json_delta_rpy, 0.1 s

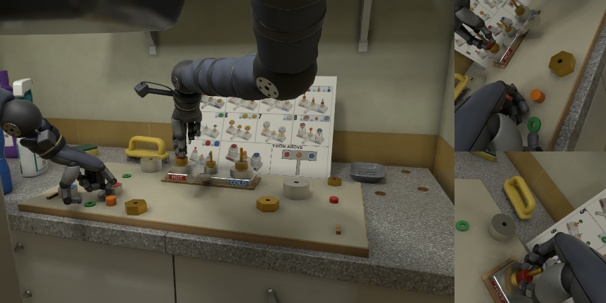R 608 81 89, -1 1 -100, 91 41 0, 13, tips 15 32 124, 24 59 126, 6 60 125, -10 43 56, -22 42 51. L 400 216 24, 1 0 -100, -79 62 -1, 20, tips 16 -23 106, 17 -71 108, 6 -44 74, -10 -40 66, -21 -39 60. Camera -262 -254 335, 94 23 -26, 23 -97 -1

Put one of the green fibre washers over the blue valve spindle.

{"right": {"position": {"x": 0.1, "y": 0.1, "z": 2.4}, "grip": 0.00}}
